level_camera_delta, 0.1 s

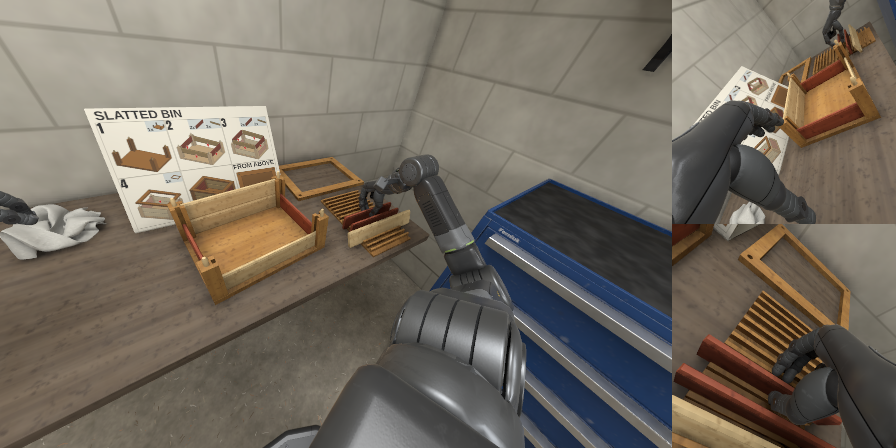R 162 425 575, 0 100 0, -56 0 83, 16, tips 15 31 125, 24 62 125, 6 62 125, -10 40 66, -21 39 59. L -424 263 189, 20 94 29, -53 35 -77, 96, tips 15 12 123, 21 -106 124, 4 -106 125, -13 -107 122, -28 -104 102. Base. Head -54 36. Camera 476, 8 65 75, 99 -13 0

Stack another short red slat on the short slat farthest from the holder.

R500500500500500500496t500504500i500497500m500498500r500500500l500500500 L500500500 B500500500 E501500
